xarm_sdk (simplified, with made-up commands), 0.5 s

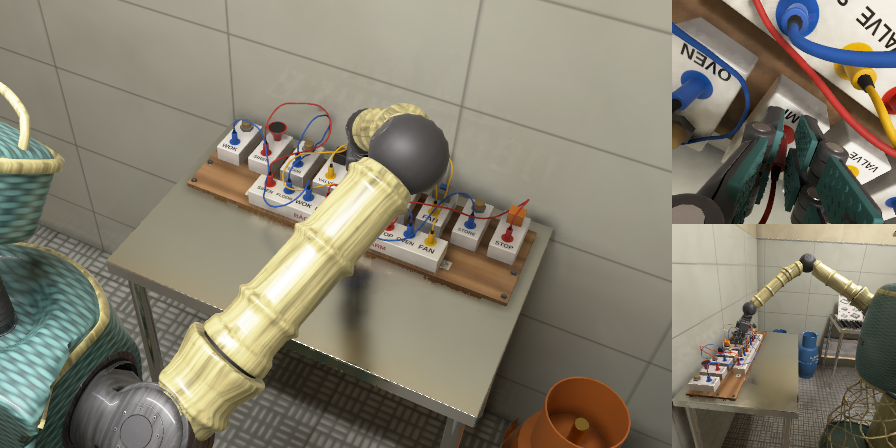R 908 -136 942, 31 12 -94, -37 93 0, 12. Base. Camera -319 -665 2198, 62 30 -72, 47 -88 4
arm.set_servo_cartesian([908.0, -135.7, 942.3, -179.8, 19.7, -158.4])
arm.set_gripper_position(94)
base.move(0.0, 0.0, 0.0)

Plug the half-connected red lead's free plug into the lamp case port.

arm.set_servo_cartesian([906.4, -138.1, 919.4, -179.7, 19.3, -158.4])
arm.set_gripper_position(0)
